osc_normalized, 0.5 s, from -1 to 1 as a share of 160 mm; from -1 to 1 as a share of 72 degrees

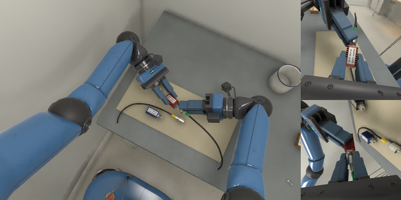R 517 11 114, -36 88 -31, -4 -35 -94, 17. L 527 67 102, -31 -85 -42, -94 34 0, 24. Base. Camera 268 3 871, 27 14 -95, 48 -88 0

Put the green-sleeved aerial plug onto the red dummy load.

[0.002, 0.002, -0.003, 0.002, 0.004, 0.000, 0.32, 0.000, 0.000, 0.000, 0.000, 0.000, 0.000, 1.00, 0.000, 0.000, 0.000]
